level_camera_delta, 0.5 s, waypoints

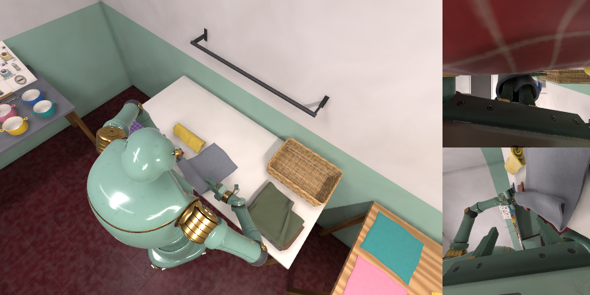R -2 1161 454, -75 21 62, 16 98 -13, 80. L -164 1245 608, 71 40 -59, 69 -20 70, 12. Base. Camera 1288, 5 86 51, 100 -6 0

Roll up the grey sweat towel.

R500500500591474425509 L499500500500500500501 B500500500
